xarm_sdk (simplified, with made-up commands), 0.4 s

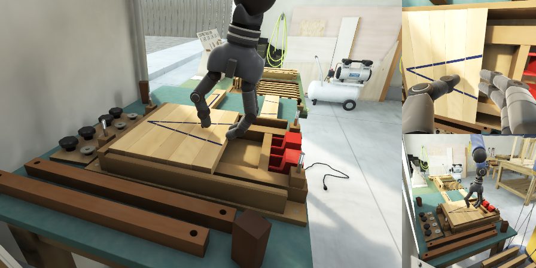R 643 -106 85, 19 5 -98, -95 -26 -19, 40, tips 0 -31 176, 15 32 178, -15 31 178. Base. Camera 416 316 310, 49 -74 -46, -83 -55 1
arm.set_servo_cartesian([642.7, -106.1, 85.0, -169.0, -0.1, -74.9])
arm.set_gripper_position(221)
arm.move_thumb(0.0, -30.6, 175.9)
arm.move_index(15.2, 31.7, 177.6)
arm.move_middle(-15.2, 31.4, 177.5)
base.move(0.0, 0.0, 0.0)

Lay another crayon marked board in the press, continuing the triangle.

arm.set_servo_cartesian([636.9, -107.6, 91.1, -170.4, -0.2, -75.0])
arm.set_gripper_position(339)
arm.move_thumb(0.0, -41.6, 175.9)
arm.move_index(15.2, 41.2, 177.6)
arm.move_middle(-15.2, 42.5, 177.4)
